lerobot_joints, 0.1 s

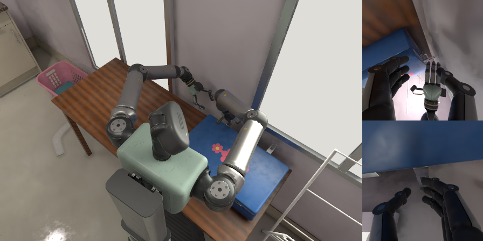R joints 98 -1 -119 71 -66 -11 85, 678 -25 154, 43 -16 -89, 22 97 -6, 26, tips 0 -34 145, 23 6 145, 0 9 147, -23 4 144. L joints 95 33 -135 61 -1 59 -53, 672 157 185, -4 -78 -62, 84 -37 41, 58, tips 0 39 145, 23 -36 146, 0 -36 146, -23 -36 146. Torso joints 779. Base. Camera -304 -334 1452, 49 34 -80, 57 -82 0
{"right_j1.pos": 97.8, "right_j2.pos": -0.6, "right_j3.pos": -119.4, "right_j4.pos": 70.8, "right_j5.pos": -65.6, "right_j6.pos": -10.8, "right_j7.pos": 85.2, "right_grip.pos": 20, "right_thumb_x.pos": 0.0, "right_thumb_y.pos": -34.2, "right_thumb_z.pos": 145.1, "right_index_x.pos": 23.0, "right_index_y.pos": 6.4, "right_index_z.pos": 145.4, "right_middle_x.pos": 0.0, "right_middle_y.pos": 9.2, "right_middle_z.pos": 146.7, "right_ring_x.pos": -23.0, "right_ring_y.pos": 4.3, "right_ring_z.pos": 144.4, "left_j1.pos": 95.3, "left_j2.pos": 32.8, "left_j3.pos": -135.2, "left_j4.pos": 61.2, "left_j5.pos": -0.7, "left_j6.pos": 58.7, "left_j7.pos": -52.7, "left_grip.pos": 46, "left_thumb_x.pos": 0.0, "left_thumb_y.pos": 38.9, "left_thumb_z.pos": 144.6, "left_index_x.pos": 23.0, "left_index_y.pos": -36.4, "left_index_z.pos": 146.5, "left_middle_x.pos": 0.0, "left_middle_y.pos": -36.5, "left_middle_z.pos": 146.3, "left_ring_x.pos": -23.0, "left_ring_y.pos": -36.4, "left_ring_z.pos": 146.4, "t1.pos": 778.8, "forward.pos": 0.0, "left.pos": 0.0, "turn_left.pos": 0.0}

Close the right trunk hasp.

{"right_j1.pos": 97.6, "right_j2.pos": -0.9, "right_j3.pos": -119.3, "right_j4.pos": 70.5, "right_j5.pos": -65.6, "right_j6.pos": -10.8, "right_j7.pos": 85.3, "right_grip.pos": 20, "right_thumb_x.pos": 0.0, "right_thumb_y.pos": -34.0, "right_thumb_z.pos": 144.3, "right_index_x.pos": 23.0, "right_index_y.pos": 6.6, "right_index_z.pos": 145.7, "right_middle_x.pos": 0.0, "right_middle_y.pos": 9.3, "right_middle_z.pos": 146.7, "right_ring_x.pos": -23.0, "right_ring_y.pos": 4.6, "right_ring_z.pos": 144.7, "left_j1.pos": 96.3, "left_j2.pos": 32.3, "left_j3.pos": -136.6, "left_j4.pos": 62.0, "left_j5.pos": -0.1, "left_j6.pos": 56.8, "left_j7.pos": -54.9, "left_grip.pos": 46, "left_thumb_x.pos": 0.0, "left_thumb_y.pos": 39.4, "left_thumb_z.pos": 144.6, "left_index_x.pos": 23.0, "left_index_y.pos": -36.7, "left_index_z.pos": 146.5, "left_middle_x.pos": 0.0, "left_middle_y.pos": -37.1, "left_middle_z.pos": 146.3, "left_ring_x.pos": -23.0, "left_ring_y.pos": -36.8, "left_ring_z.pos": 146.4, "t1.pos": 778.8, "forward.pos": 0.1, "left.pos": 0.0, "turn_left.pos": 0.0}
